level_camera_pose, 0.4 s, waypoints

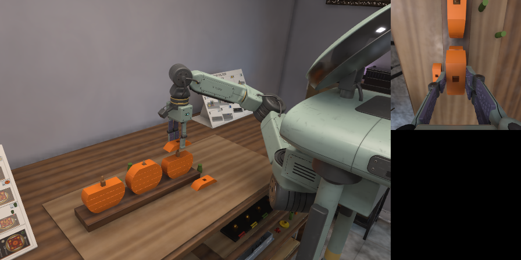R -37 473 943, 0 100 0, -69 0 72, 37. Base. Camera 654, 2 41 91, 100 -6 0
R491618486500600500431500572037 B500500500

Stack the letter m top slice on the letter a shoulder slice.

R491620486500600500431500573028
